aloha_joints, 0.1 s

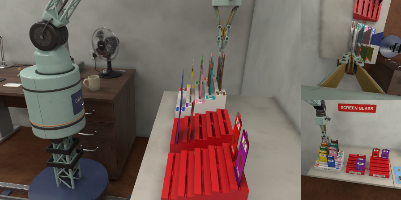R joints -4 34 87 0 58 93, 858 54 313, 1 0 -100, -100 -1 -1, 1. Torso joints 163. Base. Camera 731 -1137 535, -16 90 -40, 99 17 0
[-0.066, 0.594, 1.518, -0.002, 1.020, 1.628, 0.00, 0.163, 0.000, 0.000, 0.000]

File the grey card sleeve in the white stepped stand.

[-0.066, 0.610, 1.542, -0.002, 0.979, 1.628, 0.00, 0.163, 0.000, 0.000, 0.000]
